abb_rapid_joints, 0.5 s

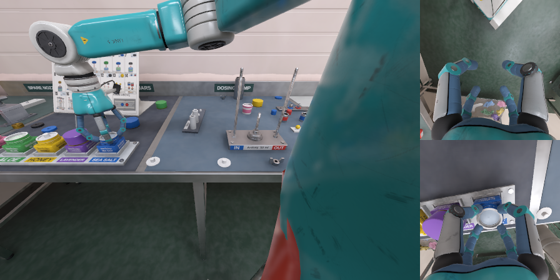R joints 70 32 -68 64 -103 83 65, 560 -178 58, 0 0 -100, -94 34 0, 40, tips 0 -26 123, 26 0 123, 0 27 123, -28 0 123. L joints 73 64 -76 132 -96 82 -97, 334 218 137, 1 0 -100, -100 1 -1, 59, tips 0 36 123, 36 0 123, 0 -36 123, -36 0 123. Torso joints 484. Base. Head -54 34. Camera 128 -72 273, 48 -67 -57, -81 -58 0
T_ROB_R: MoveAbsJ [70.2,32.0,-68.2,64.2,-102.8,82.8,64.5], vmax, fine, tool0;
T_ROB_R: g_MoveTo 39.7;
T_ROB_R: Set_thumb [0.0,-26.4,123.1];
T_ROB_R: Set_index [25.6,0.0,123.0];
T_ROB_R: Set_middle [0.0,26.7,123.2];
T_ROB_R: Set_ring [-27.6,0.0,123.0];
T_ROB_L: MoveAbsJ [73.4,64.4,-75.6,132.0,-96.3,81.9,-97.3], vmax, fine, tool0;
T_ROB_L: g_MoveTo 59.4;
T_ROB_L: Set_thumb [0.0,36.4,123.3];
T_ROB_L: Set_index [36.2,0.0,122.9];
T_ROB_L: Set_middle [0.0,-36.3,123.3];
T_ROB_L: Set_ring [-36.4,0.0,123.1];
Set_torso [483.6];
Set_base [0.0,0.0,0.0];
Set_head [-54.4,34.5];

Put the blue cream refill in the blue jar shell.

T_ROB_R: MoveAbsJ [70.5,32.4,-68.0,64.6,-102.5,83.3,65.3], vmax, fine, tool0;
T_ROB_R: g_MoveTo 49.2;
T_ROB_R: Set_thumb [0.0,-31.5,123.6];
T_ROB_R: Set_index [30.8,0.0,123.5];
T_ROB_R: Set_middle [0.0,32.1,123.8];
T_ROB_R: Set_ring [-33.0,0.0,123.5];
T_ROB_L: g_MoveTo 59.7;
T_ROB_L: Set_thumb [0.0,36.5,123.2];
T_ROB_L: Set_index [36.0,0.0,123.0];
T_ROB_L: Set_middle [0.0,-36.6,123.3];
T_ROB_L: Set_ring [-36.3,0.0,123.1];
Set_base [0.1,0.0,0.0];
